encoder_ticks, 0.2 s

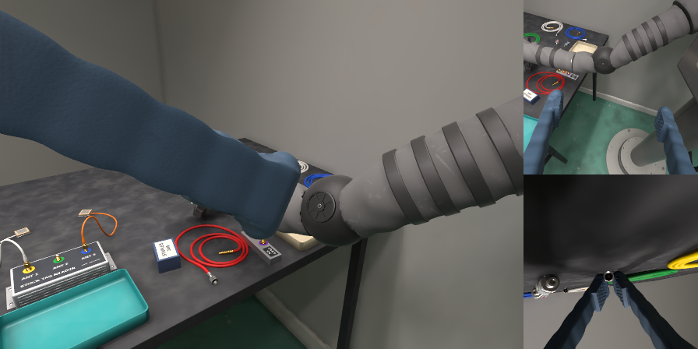R joints 50 -8 31 46 74 80 53, 698 -488 18, 16 -83 -53, 98 19 0, 6. L joints 50 41 -21 129 -101 106 -55, 355 75 344, -12 -82 -57, -98 17 -3, 124. Camera 233 183 396, 46 -80 -39, -86 -50 1
2612,1955,2399,2576,2891,2959,2647,6,2620,2513,1814,3514,903,3248,1424,124

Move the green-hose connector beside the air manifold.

2607,1943,2403,2614,2894,2959,2614,0,2620,2513,1814,3514,904,3248,1424,124
